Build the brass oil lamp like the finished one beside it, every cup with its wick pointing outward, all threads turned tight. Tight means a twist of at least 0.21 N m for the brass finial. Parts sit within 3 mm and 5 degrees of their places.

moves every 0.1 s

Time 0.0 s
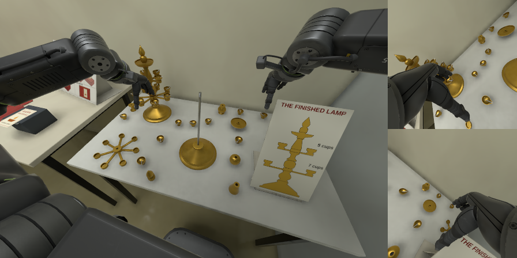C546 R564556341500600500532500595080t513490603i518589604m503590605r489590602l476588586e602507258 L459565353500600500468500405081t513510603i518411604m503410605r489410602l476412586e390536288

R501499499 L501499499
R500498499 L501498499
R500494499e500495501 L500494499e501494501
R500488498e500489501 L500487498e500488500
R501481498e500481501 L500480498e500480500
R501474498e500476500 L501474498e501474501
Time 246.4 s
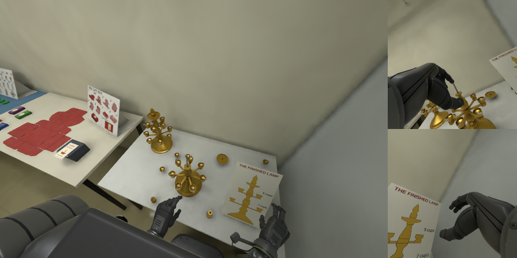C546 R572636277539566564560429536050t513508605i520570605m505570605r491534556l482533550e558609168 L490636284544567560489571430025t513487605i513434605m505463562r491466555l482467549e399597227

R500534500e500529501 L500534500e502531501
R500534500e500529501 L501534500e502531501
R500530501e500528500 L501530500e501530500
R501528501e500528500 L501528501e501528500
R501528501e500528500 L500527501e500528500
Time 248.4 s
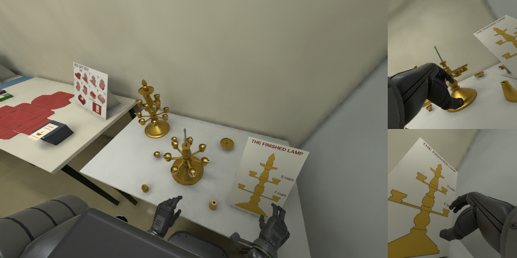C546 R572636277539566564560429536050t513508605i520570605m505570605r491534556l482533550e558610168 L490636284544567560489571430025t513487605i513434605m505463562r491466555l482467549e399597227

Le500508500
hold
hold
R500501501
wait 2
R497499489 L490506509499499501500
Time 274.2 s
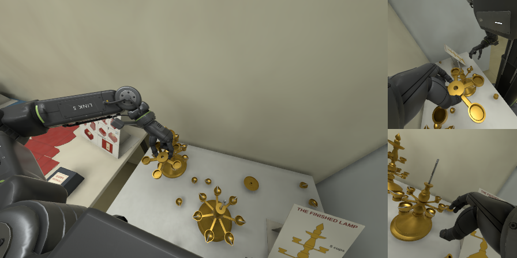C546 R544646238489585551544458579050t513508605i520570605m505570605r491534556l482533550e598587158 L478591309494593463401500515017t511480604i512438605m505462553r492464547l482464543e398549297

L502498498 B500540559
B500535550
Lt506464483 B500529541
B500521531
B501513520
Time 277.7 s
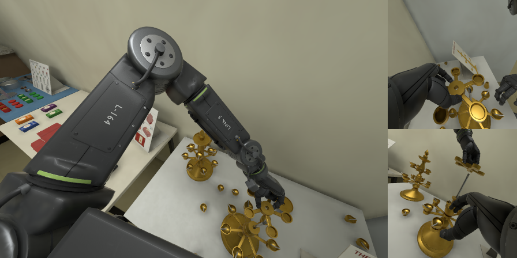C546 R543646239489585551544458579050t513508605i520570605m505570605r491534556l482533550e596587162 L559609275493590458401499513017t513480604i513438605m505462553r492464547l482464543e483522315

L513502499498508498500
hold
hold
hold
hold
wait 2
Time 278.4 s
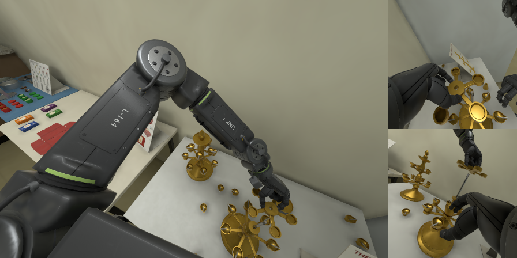C546 R543646239489585552544458579050t513508605i520570605m505570605r491534556l482533550e596587162 L561610275493590457402500517017t513480604i513438605m505462553r492464547l482464543e485526317

L498498499
L497498499
hold
hold
hold
L494501490
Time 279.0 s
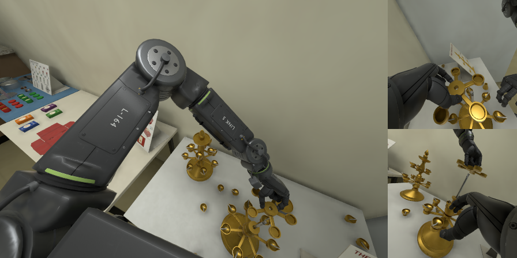C546 R543646239489585552544458579050t513508605i520570605m505570605r491534556l482533550e596587162 L561610275493590457401500517017t513480604i513438605m505462553r492464547l482464543e485526317

L489503481
L487506477
L488507480
L492507487
L495506494
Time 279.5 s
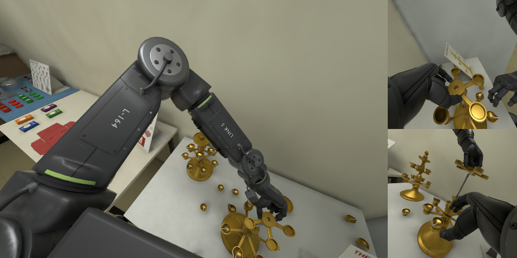C546 R543646239489585552544458579050t513508605i520570605m505570605r491534556l482533550e596587163 L557612269493590457401500517017t513480604i513438605m505462553r492464547l482464543e486525316

L497506498
L498505499
L499504499
L499503499
L499502499
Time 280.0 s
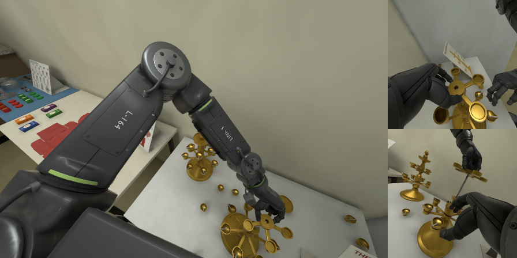C546 R543646239489585552544458579050t513508605i520570605m505570605r491534556l482533550e596587162 L557615268493590457401500517017t513480604i513438605m505462553r492464547l482464543e487527316

hold
hold
hold
L499508500
L498519499
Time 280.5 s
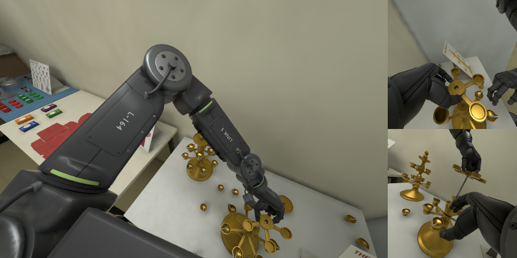C546 R543646239489585552544458579050t513508605i520570605m505570605r491534556l482533550e596587163 L557617268493590457401500517017t513480604i513438605m505462553r492464547l482464543e488528316

L498533499
L498542499
L498546500
L499545500
L498538500
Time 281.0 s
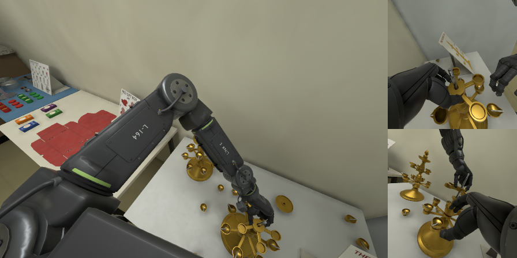C546 R543646239489585551544458579050t513508605i520570605m505570605r491534556l482533550e596587162 L557634268492590457402500517017t513480604i513438605m505462553r492464547l482464543e490542318

L498529499
L498517499
L499508499
L499502500
hold
hold
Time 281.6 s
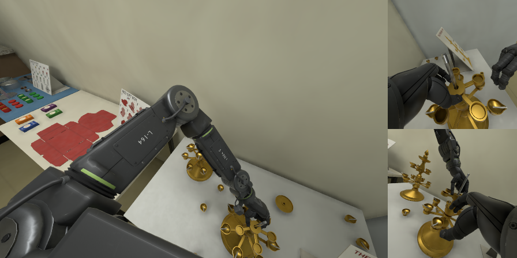C546 R543646239489585552544458579050t513508605i520570605m505570605r491534556l482533550e596587163 L557640268493590457402500517017t514480604i513438605m505462553r492464547l482464543e491549318

L499500500t503480494i502520495
Lt499500500i500501500
Lt500501500i500499500
Lt499501500i500499500
Lt499501500i500499500
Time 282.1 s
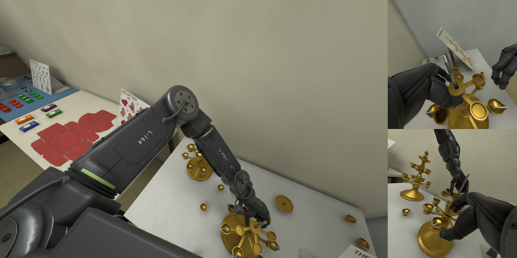C546 R543646239489585552544458579050t513508605i520570605m505570605r491534556l482533550e596587163 L557640268493590457401500517021t514483605i513436605m505462553r492464547l482464543e491549318

Lt500502500i500498500
Lt499511500i500491500m500501503r500501503l500502502
Lt499513500i500488500m500500505l500501502
Lt499509500i500492500m500500506r500502506l501502504
Li500499500m500500505
Lm500501504r500500503l500500501
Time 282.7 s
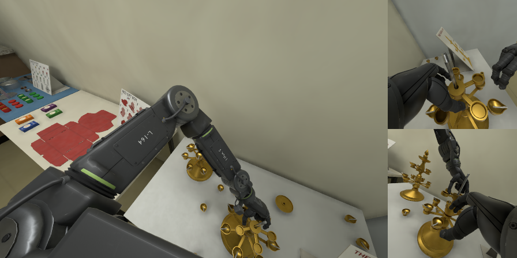C546 R543646239489585552544458579050t513508605i520570605m505570605r491534556l482533550e596587163 L557640268493590457401500517038t512494605i513425605m505463559r492466552l482467547e491549318

Li500502500m500501503r500500502l500500501
R504494498503498499500 L499498500l500500501
R514483496509495497500 L499498501t500499500r500500502
R525473497514492495500 L499495504l500500501
R533466500518490494500 L500491508l500500501
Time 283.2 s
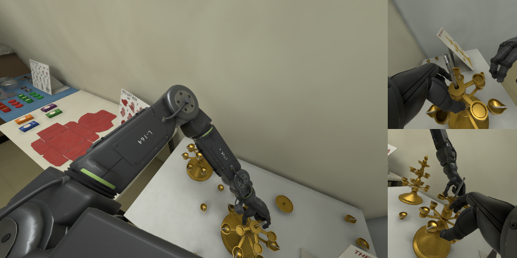C546 R547642238489582557539451578050t513508605i520570605m505570605r491534556l482533550e602582165 L557639269493590457401500517036t513494605i513427605m505464562r492466555l482467548e491549318

R538463508520488493500 L496485514500499499500l500500502
R541463518521487491500 L488479519500497498500
R542466530520488491500 L475479520499494495500
R541470542517489490500 L460485517497490490500
R538476552514490491500 L449492513496486487500e423519522
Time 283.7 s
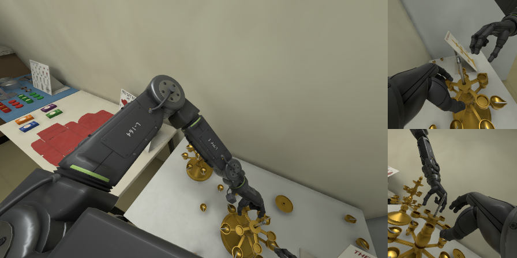C546 R563628246486566574521429567050t513508605i520570605m505570605r491534556l482533550e619568180 L551633276499590456401505512036t513494605i513427605m505464562r492466555l482467550e479545323

R534482560510491491500 L444498510496484485500e414529517
R530488565506493492500 L444501508497482484500
R527492568502495492500 L446504506499482484500
R524495570499496493500 L449505506500481484500
R521498571497497493500 L451506506502481485500
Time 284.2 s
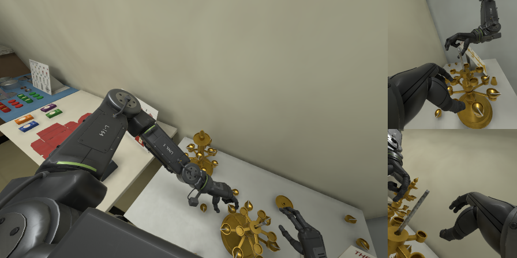C546 R576623272485562577505423563050t513508605i520570605m505570605r491534556l482533550e625564189 L532633280529585457404527488036t513494605i513427605m505464562r492466555l482467550e444559326

R519501572494498494500 L452506505503481486500e406546462
R517502573491499495500 L454506505504480487500e415542453
R515503573487499496500 L456507505506480488500
R512502574485498497500 L458507504507480489500
R508501572482497499500 L461507503508480489500
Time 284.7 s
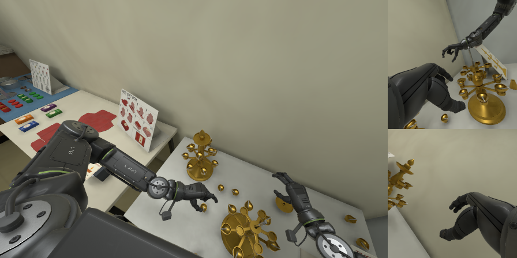C546 R584626301488573568499432573050t513508605i520570605m505570605r491534556l482533550e622581193 L515635283554580474418545465036t513494605i513427605m505464562r492466555l482467550e411574310

R505499568479496500500 L462507502508479490500
R503496558477496500500e516484570 L464506501509479491500
R503493544475496500500e514473563 L465505499509479492500
R502490529474496501500e512466552 L467504497510479492500
R502487516474496502500e510462542 L468504496511479493500e487510476
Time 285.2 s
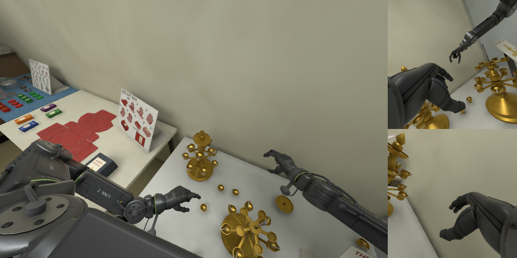C546 R586626322485590542496457590050t513508605i520570605m505570605r491534556l482533550e627577218 L501637284568574501436559450036t513494605i513427605m505464562r492466555l482467550e398578295

R501484503474496504500 L469504494511479494500e490513477
R500481492475496505500 L469505493511479495500
R499478482475495506500 L475504492509483496500
R498476474477495506500 L484502494506489498500
R498479475481495506500
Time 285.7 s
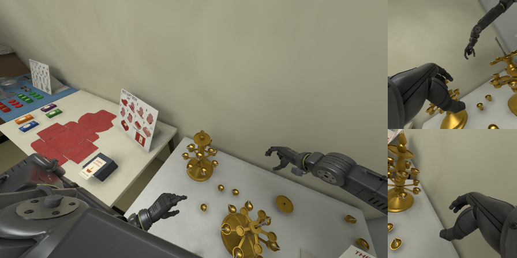C546 R587619319478597508492490599050t513508605i520570605m505570605r491534556l482533550e630564226 L490638284569567528455570445036t513494605i513427605m505464562r492466555l482467550e396583288

R498486482
hold
hold
hold
R499499499499500500500
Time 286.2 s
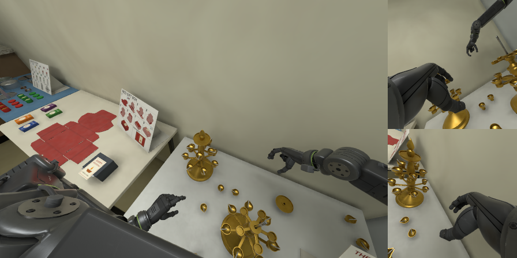C546 R586616314474597498489499599050t513508605i520570605m505570605r491534556l482533550e630561224 L490638283568567530455570445036t513494605i513427605m505464562r492466555l482467550e395583288

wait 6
R499499499
hold
hold
B499498503
B495491511
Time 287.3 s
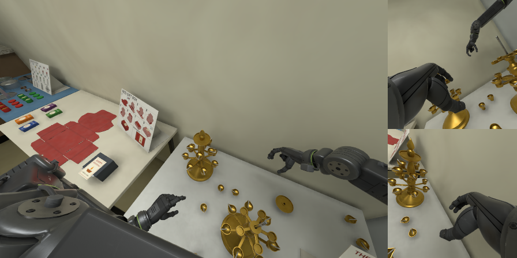C546 R586616314474597497489500599050t513508605i520570605m505570605r491534556l482533550e630561225 L490638283568567530455570445036t513494605i513427605m505464562r492466555l482467550e396583287

R500499498 B489480524
B483469536
B478460547
B474452556
B472446563
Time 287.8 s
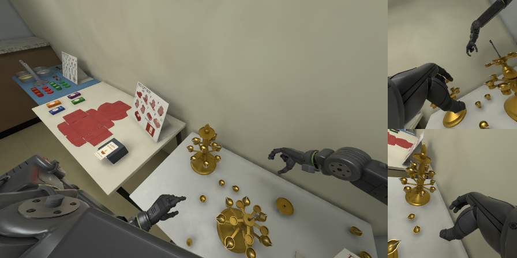C546 R586616314474597497489500599050t513508605i520570605m505570605r491534556l482533550e631561224 L490638283568567530455571445036t513494605i513427605m505464562r492466555l482467550e396584287

B470443567
B470441569
B470441569
B471444566
B473449560
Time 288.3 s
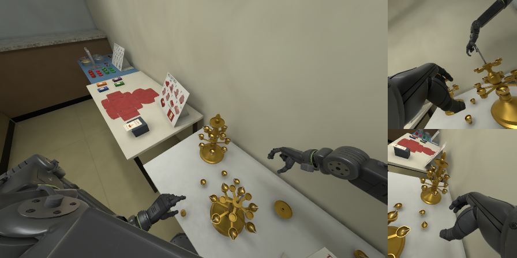C546 R586616315474597497489500599050t513508605i520570605m505570605r491534556l482533550e630561226 L490638284568567530455570445036t513494605i513427605m505464562r492466555l482467550e395583288

B476455552
B480463542
B486474531
B492485519
B497494508
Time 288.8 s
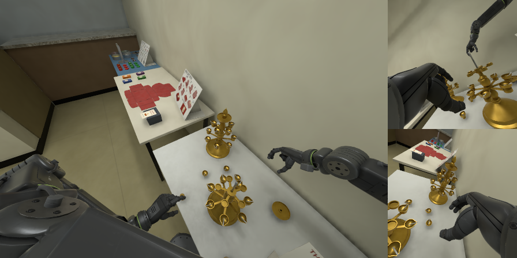C545 R585616315474597497489500599050t513508605i520570605m505570605r491534556l482533550e629561227 L489638284568567530455571445036t513494605i513427605m505464562r492466555l482467550e394583289

hold
hold
hold
hold
hold
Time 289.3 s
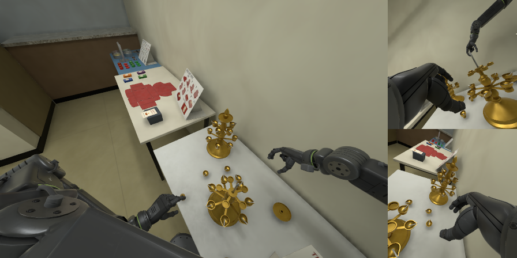C546 R586616314474597497489500599050t513508605i520570605m505570605r491534556l482533550e630561225 L490638283568567530455570445036t513494605i513427605m505464562r492466555l482467550e396583287

hold
hold
hold
R499502499e500503500 L499503499e500503500
R500509499e500510500 L500510499e500510500
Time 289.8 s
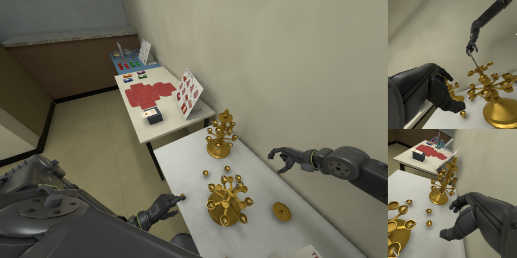C546 R586616314474597497489500599050t513508605i520570605m505570605r491534556l482533550e630561225 L490638283568567530455570445036t513494605i513427605m505464562r492466555l482467550e396583287

R500519498e500519500 L500519499e501519500
R500528499e500526501 L500528499e502526501
R499531499e500528501 L500531499e502529501
R499529500e500528501 L499530499e501529500
R500527499e500528501 L499528499e500528500
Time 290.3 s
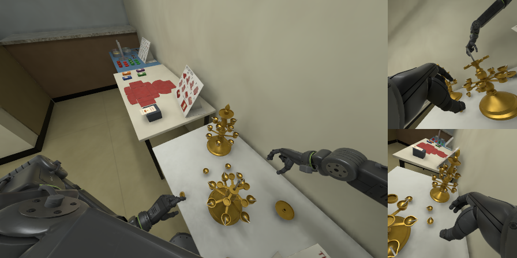C546 R586617314474597497489500599050t513508605i520570605m505570605r491534556l482533550e630562225 L490640283568567530455570445036t513494605i513427605m505464562r492466555l482467550e396584288

R500525499e500527500 L499525499e499526500
R500520499e500525500 L500519499e497523500
L500511499
hold
hold
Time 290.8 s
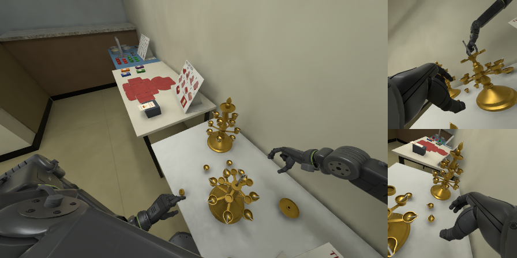C546 R586615314474597497489500599050t513508605i520570605m505570605r491534556l482533550e630561225 L490638283568567530455570445036t513494605i513427605m505464562r492466555l482467550e395583287

hold
L510510491495501503500i500501500
L521520482489502506500t500497500i500504500
L532528472483504508500t501487499i501513499m500500499r500500499l501500499
L538530467480504510500t500497500i500504500m500500501r500501500l501500500
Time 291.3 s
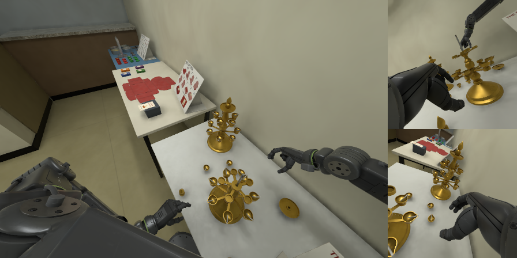C546 R586615314474597497489500599050t513508605i520570605m505570605r491534556l482533550e630561225 L496644278565574520450561438025t513487604i513435605m505464561r492466555l482467549e399589289

L541530463478505511500t500503500i500496500e536537507
L543528462477505512500r500500501e541537507
L544527462477505513500e545535507
L544525462478505513500e548533506
L545523463478505513500e551531505
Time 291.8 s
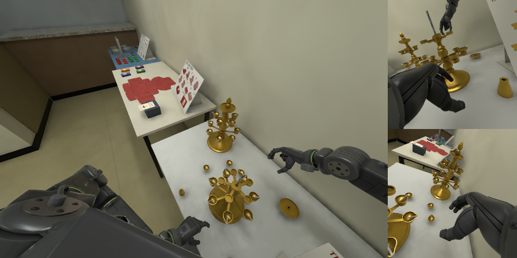C546 R586616314474597497489500599050t513508605i520570605m505570605r491534556l482533550e630561225 L513657262552585492438530427034t513493605i513428605m505464563r492466556l483467550e416604291

L545520464478505513500e554528505
L544517468479505512500e554523506
L540513472481504511500e551518505
L528507481487503508500
L515503489
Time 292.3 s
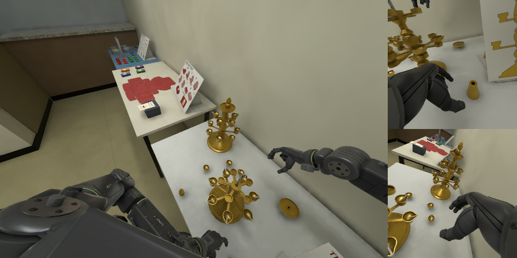C546 R586616314474597497489500599050t513508605i520570605m505570605r491534556l482533550e630561225 L529663250538587467432502427034t513493605i513428605m505464563r492466556l483467550e435613292

L505500496497501502500
R498499499
hold
L499500499
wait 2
L499501499
hold
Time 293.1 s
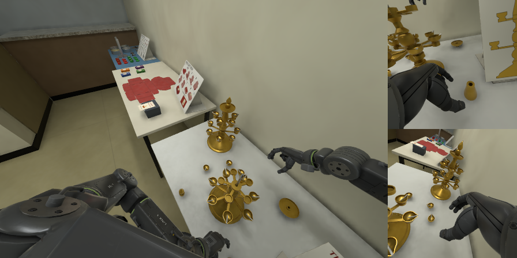C546 R586616314474597497489500599050t513508605i520570605m505570605r491534556l482533550e630561225 L529663249536587466432500427034t513493605i513428605m505464563r492466556l483467550e438614292

hold
hold
L506508495
L512516490
L518524486
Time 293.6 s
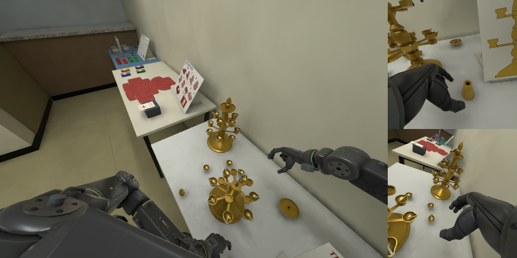C546 R586616314474597497489500599050t513508605i520570605m505570605r491534556l482533550e630561225 L532666247536587466432500427034t513493605i513428605m505464563r492466556l483467550e439615291

L519528485e522513484
L516526487e520511486
L511521490e516508489
L506513493
hold
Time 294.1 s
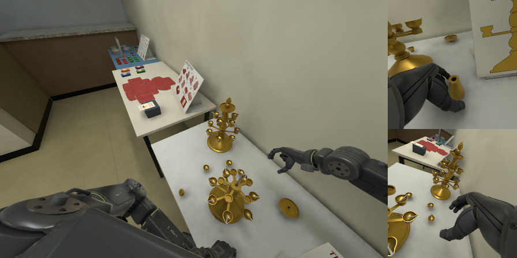C546 R586616314474597497489500599050t513508605i520570605m505570605r491534556l482533550e630561225 L537675243537586466432500427034t513493605i513428605m505464563r492466556l483467550e446619285

hold
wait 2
Lt500495500i500505500
hold
Lt500495500i500505500
Lt500496500i500505500
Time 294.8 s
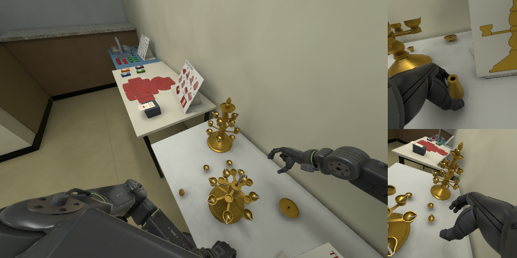C546 R586616314474597497489500599050t513508605i520570605m505570605r491534556l482533550e630561225 L538675243536587466432500427028t513489605i513433605m505464563r492466556l483467550e447620285

Lt500496500i500505500
Lt500496500i500505500
Lt500496500i500505500
Lt500496500i499500500
Lt500495499i500506499m500500499
Lt501482496i502518495m500500498r500500498l500500498
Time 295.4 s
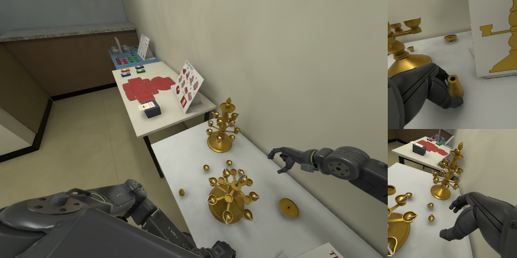C546 R586616314474597497489500599050t513508605i520570605m505570605r491534556l482533550e630561225 L538675243536587466432500427021t513484605i512437606m505464563r492466556l483467550e447620285

Lt502472491i504530490m500500497
Lt503469489i505531488m500500497r500500497l500500498
Lt503468488i505532487m500500497l500500498
Lm500500497r500500498
Lr500500498l500500498
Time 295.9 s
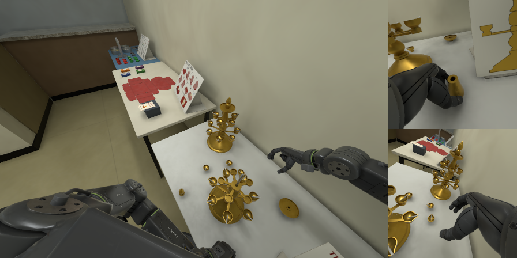C546 R586616314474597497489500599050t513508605i520570605m505570605r491534556l482533550e630561225 L538675243536587466432500427018t513482604i514439605m506464558r492466552l482467547e447620285

L499498500m500500497r499500498
L499495500
L499491500m500500497r500500498l500499498
L499486499
L499480499
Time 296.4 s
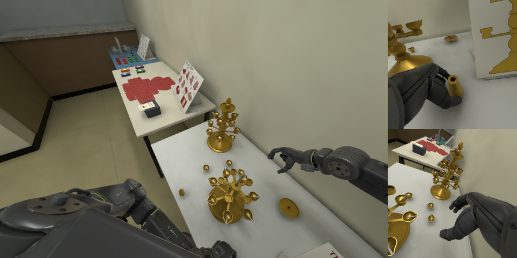C546 R586616314474597497489500599050t513508605i520570605m505570605r491534556l482533550e630561225 L537673243536587466432500427017t511482604i515440605m506464554r492466549l482466544e446619285

L499480499t505469488i502532487m500499499r500499498l500499499
hold
L500493500t506469488m500499499l500499499
L500497500
Lt506468488r499499499
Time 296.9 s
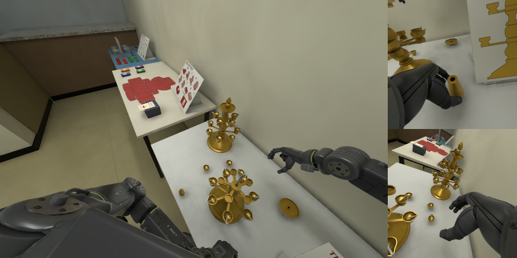C546 R586616314474597497489500599050t513508605i520570605m505570605r491534556l482533550e630561225 L537669243536587466432500427018t512482604i514440605m506463553r492465548l482465543e446619286

hold
hold
hold
L499493500
L500486500e504497507
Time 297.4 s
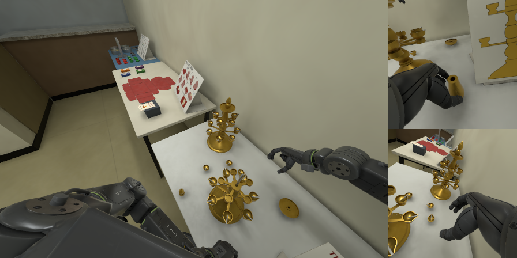C546 R586616314474597497489500599050t513508605i520570605m505570605r491534556l482533550e630561225 L538668243536587466432500427018t514482605i514440605m506463553r491465547l482464543e446619286

L508477504500505501500
L517470507499511502500
L526465511499517503500
L529461513498522503500e538467545
L529456514498524504500e543456550
